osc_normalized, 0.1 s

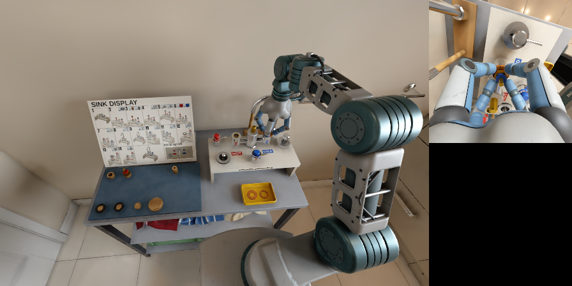R 512 -109 193, 0 0 -100, -86 52 0, 30, tips 0 -25 157, 24 0 157, 0 24 158, -24 0 158. Base. Head -5 50. Camera 17 156 726, 64 -6 -77, -9 -100 0

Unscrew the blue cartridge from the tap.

[0.005, 0.000, 0.001, 0.000, 0.000, -0.316, 0.56, 0.000, 0.000, 0.000, -0.007, 0.000, -0.001, 0.000, -0.008, -0.001, 0.000, 0.000, 0.000, 0.000, 0.000, 0.000, 0.000, 0.000]
